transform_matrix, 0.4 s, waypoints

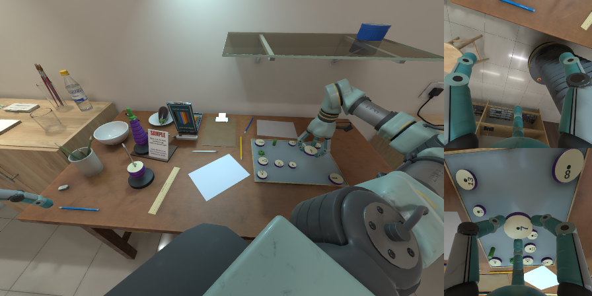R 216 -661 79, 0 -1 -100, -19 98 -1, 49, tips 0 -33 147, 29 17 147, -28 16 146. L 479 199 211, 0 0 -100, 0 -100 0, 142, tips 0 82 147, 71 -41 147, -71 -41 147. Base. Head -41 43. Camera 86 -56 549, 55 -48 -68, -66 -75 0
right matrix: -0.981 -0.192 -0.004 0.216 -0.192 0.981 -0.009 -0.661 0.006 -0.009 -1.000 0.079; gripper: 0.049; thumb: 0.000 -0.033 0.147; index: 0.029 0.017 0.147; middle: -0.028 0.016 0.146
left matrix: 1.000 0.000 -0.002 0.479 0.000 -1.000 0.001 0.199 -0.002 -0.001 -1.000 0.211; gripper: 0.142; thumb: 0.000 0.082 0.147; index: 0.071 -0.041 0.147; middle: -0.071 -0.041 0.147
base: 0.000 0.000 0.000
head: -0.719 0.751

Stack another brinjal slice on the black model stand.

right matrix: -0.980 -0.199 0.001 0.246 -0.199 0.980 -0.001 -0.583 -0.001 -0.001 -1.000 0.094; gripper: 0.034; thumb: 0.000 -0.029 0.146; index: 0.025 0.013 0.146; middle: -0.023 0.014 0.145
left matrix: 1.000 0.000 -0.002 0.479 0.000 -1.000 0.000 0.199 -0.002 0.000 -1.000 0.211
